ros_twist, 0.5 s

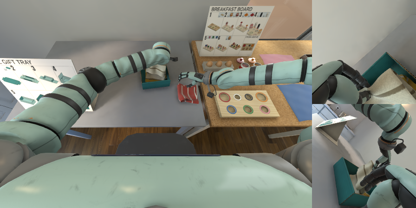R 459 -160 922, 20 36 -91, 46 79 41, 47, tips 13 9 105, 18 69 106, 3 69 106. L 601 -3 941, 17 4 -98, -95 -25 -17, 0, tips 10 -38 101, 17 -48 105, 5 -51 106. Base. Head 0 60. Camera 96 -2 1403, 43 0 -90, 0 -100 0

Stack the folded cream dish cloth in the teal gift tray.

right_twist: {linear: {x: 0.000, y: 0.000, z: 0.000}, angular: {x: 0.00, y: 0.00, z: 0.00}}
right_gripper: {position: 0.047}
right_thumb: {thumb_x: 0.000, thumb_y: 0.000, thumb_z: 0.000}
right_index: {index_x: 0.000, index_y: 0.000, index_z: 0.000}
right_middle: {middle_x: 0.000, middle_y: 0.000, middle_z: 0.000}
left_twist: {linear: {x: -0.029, y: -0.005, z: -0.037}, angular: {x: 0.02, y: -0.05, z: -0.06}}
left_gripper: {position: 0.000}
left_thumb: {thumb_x: 0.000, thumb_y: 0.000, thumb_z: 0.000}
left_index: {index_x: 0.000, index_y: 0.000, index_z: 0.000}
left_middle: {middle_x: 0.000, middle_y: 0.000, middle_z: 0.000}
cmd_vel: {linear: {x: 0.000, y: 0.000}, angular: {z: 0.000}}
head: {pan: 0.00, tilt: 0.00}
